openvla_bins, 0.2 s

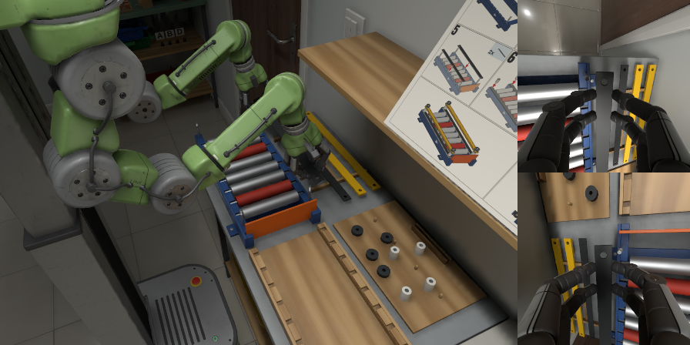R 134 -13 979, 31 62 72, -87 49 -5, 19, tips 18 -17 146, 18 18 146, -18 18 146, -18 -17 146. L 9 -214 1204, 31 62 72, 87 -49 4, 19, tips 18 18 146, 18 -17 146, -18 -17 147, -18 18 147. Base. Camera 799, -5 -73 -68

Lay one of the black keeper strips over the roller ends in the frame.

96 138 119 124 122 135 9 128 128 128 128 128 128 128 128 128 128 128 128 96 138 119 125 121 135 8 128 128 128 128 128 128 128 128 128 128 128 128 128 128 128
